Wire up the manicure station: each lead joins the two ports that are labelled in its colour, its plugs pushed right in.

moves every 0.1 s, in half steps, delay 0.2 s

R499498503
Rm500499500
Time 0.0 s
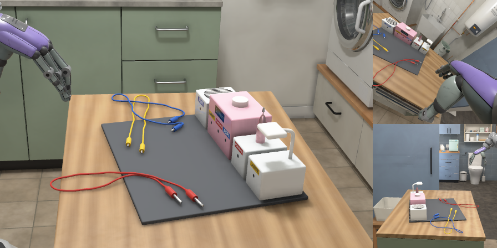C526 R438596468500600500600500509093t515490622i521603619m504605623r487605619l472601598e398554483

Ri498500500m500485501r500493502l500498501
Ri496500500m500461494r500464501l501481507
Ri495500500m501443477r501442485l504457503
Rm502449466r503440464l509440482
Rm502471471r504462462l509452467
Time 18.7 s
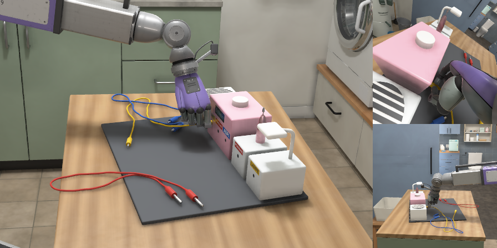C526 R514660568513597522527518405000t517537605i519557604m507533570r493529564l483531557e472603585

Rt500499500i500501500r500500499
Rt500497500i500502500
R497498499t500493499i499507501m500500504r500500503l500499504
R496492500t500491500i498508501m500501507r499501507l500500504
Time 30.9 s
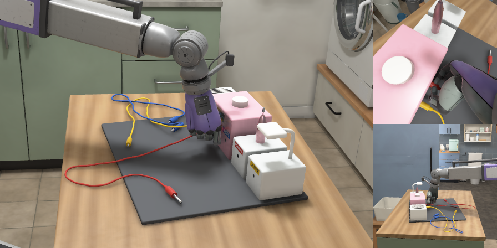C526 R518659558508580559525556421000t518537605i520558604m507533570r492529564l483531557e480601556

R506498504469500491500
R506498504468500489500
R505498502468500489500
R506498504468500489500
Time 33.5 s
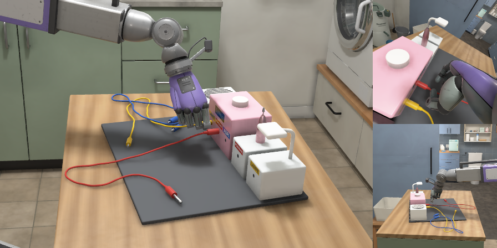C526 R509652551522596519520514403005t518530604i518565605m506536585r492531577l482532569e465598573

R473508425506556500500
R476510421504562500500m500500501
R478510421500564500500
R478510421500562500500
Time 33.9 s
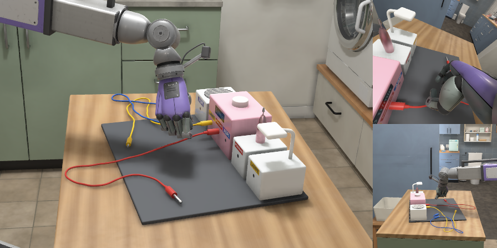C526 R504653537529595513485518403005t518530604i518565605m506537587r492531578l482532571e466598564

R478512421498564501500
R478512421498564501500
R478510421494562502500
R477512423493560505500
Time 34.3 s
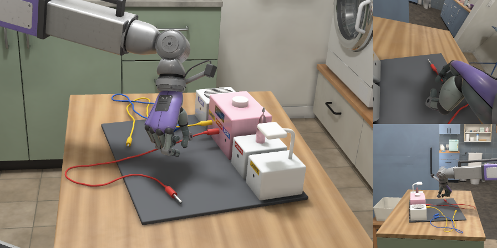C526 R499656518532595497440518422005t518530604i518565605m506536587r492531578l482532571e473600553

R481516434494552507500
R487520449492540507500
R492520469494526507500
R495518487496512506500
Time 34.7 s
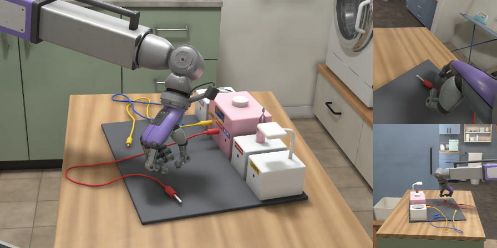C526 R496659506526595484418513444005t518530604i518565605m506536587r492531578l482532571e481605542

hold
R497502499
hold
R500498500
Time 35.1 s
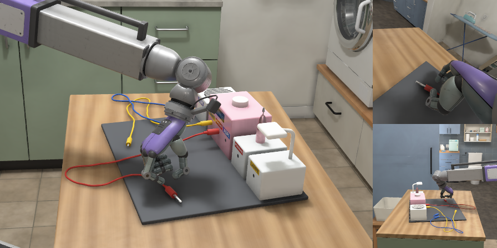C526 R495661504522596481415509448005t518530604i518565605m506536587r492531578l482532571e483608540

hold
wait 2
R498508501499502503500
R499518503498502505500
R501528504496502506500
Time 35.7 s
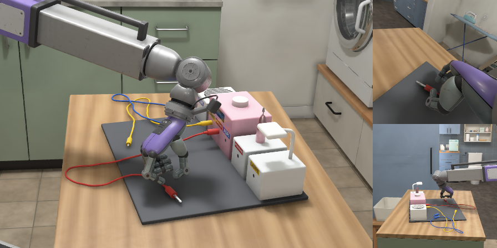C526 R495661504522596481415509448005t518530604i518565605m506536587r492531578l482532571e483608540

R501532504496502506500
R501526502
R500514500
hold
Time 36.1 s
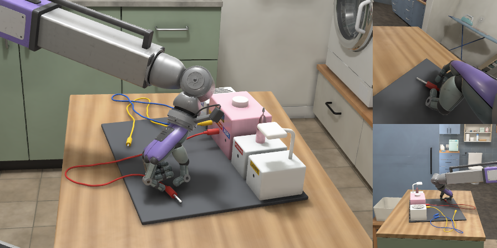C526 R495668505517596478414504450005t518530604i518565605m506536587r492531578l482532571e486615541

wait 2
Rt500503500i500497500
Rt500505500i500496500
hold
Rt500503500i501496500
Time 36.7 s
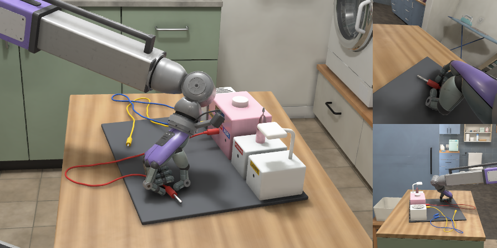C526 R495669504517596478414504450003t518532604i518564604m506536587r492531578l482532571e486615541

Ri501496500
Rt500499499i500499499
Rt501504497i501495497m500499497r500499497l501500498
Rt501509494i501491494m500498496r500499496l502499496
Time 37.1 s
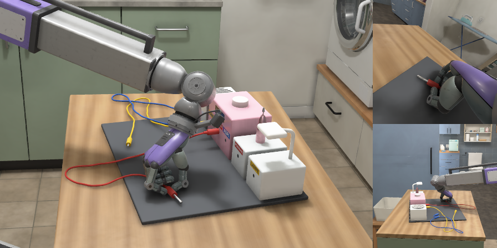C526 R495669505517596478414504450000t517535604i519560605m506536587r492531578l482532571e486615541

Rt501508496i501492496m500498496r500499496
R498494501501500497500t500506498i501494498m500498496r500499496l502500496
R498484501504500494500t500504499i501496499m500498496r500499496l502500496
R497470499508498486500i501495498m500499496r500499496l501499496
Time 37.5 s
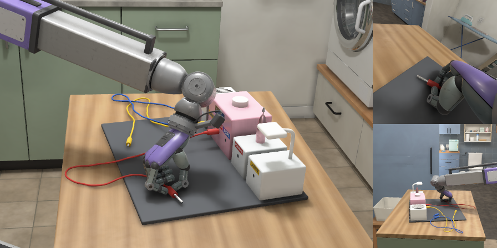C526 R496669505517596478414504450000t518536603i519559603m506535583r492530575l483531567e486615541

R501462502511492483500m500499496r500499496l501499496
R505458507511482483500m500499496r500499496l500499496
R512464515508468488500m500499496r500499496
R519472521506454493500m500499496r500499496l500500498
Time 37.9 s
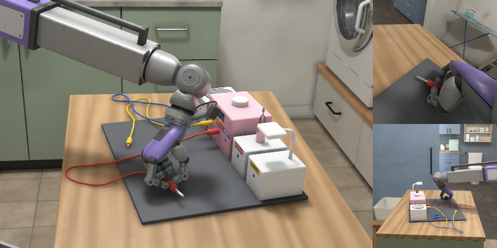C526 R496663505527595485417515447000t518536604i519560604m507533578r492529570l484530561e480607540

R523484526501444497500m500499496r500500496l501501498
R523490527499442498500t501505497i501493496m500500496
R525494527498440501500t501507496i501492495l500501499
R525496527498438501500t501508496i502491495m500501498r499500497
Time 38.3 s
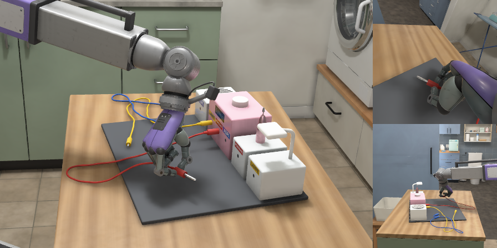C526 R501658510533594498440520423000t518536604i519560604m507532573r492528566l483530558e474603544

R525498527499438498500t501509495i502490494
R525500527499440498500t501510494m500500499r500501498
R525500527499440498500t501511494i502489493
R525500527497438499500
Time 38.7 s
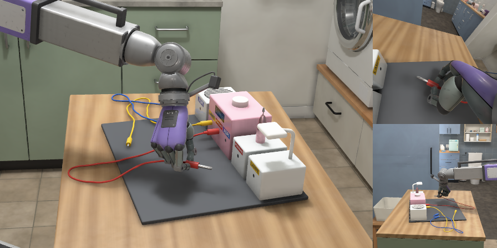C526 R506658516531594512478519404000t518536604i519559604m507533570r492528564l483531557e470603547

R526500524497444499500
R528504523499454498500
R526508518502468499500
R520508512502482499500
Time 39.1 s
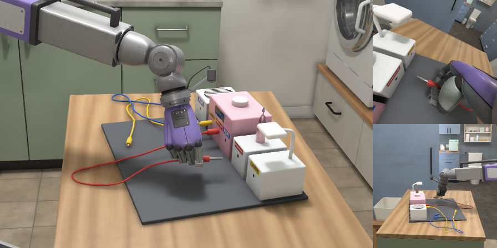C526 R512658522523595522519517403000t518536604i519559604m507532570r492529564l483531557e469603546

R511504506t501509495i502491495
R503502503t500505497i501494497r499500498l501500500
Rt501504498i501495498
hold
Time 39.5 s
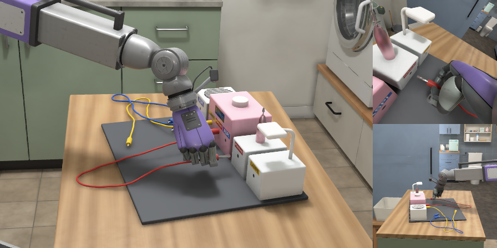C526 R516660524521595525530518406000t518536604i519559604m507532570r492529564l483531556e470604546

Rt500504498i501495497r500500499
hold
hold
hold
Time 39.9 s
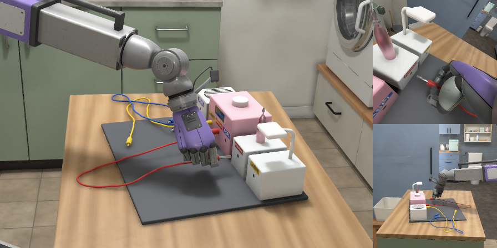C526 R516660524521594525530518406000t518536604i519560605m507532570r492529564l483531556e470604546

R505498502498500501500
R515496505499502503500
R520498507500502504500
R520498507499502503500
